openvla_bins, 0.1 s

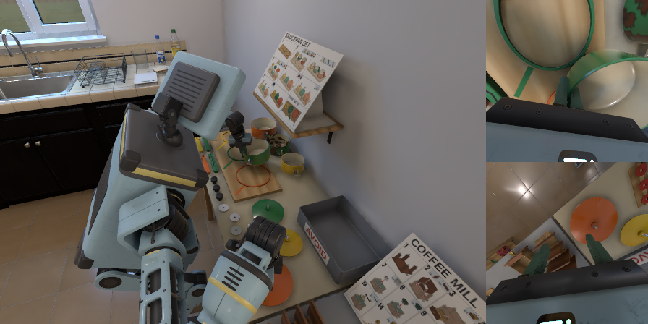R 53 327 676, 1 79 61, 11 -61 79, 70. L 8 -37 1306, 22 76 60, 96 -5 -29, 3. Base. Camera 1602, -1 -79 -62

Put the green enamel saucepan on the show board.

128 128 128 128 128 128 162 116 119 140 128 127 138 0 128 128 128
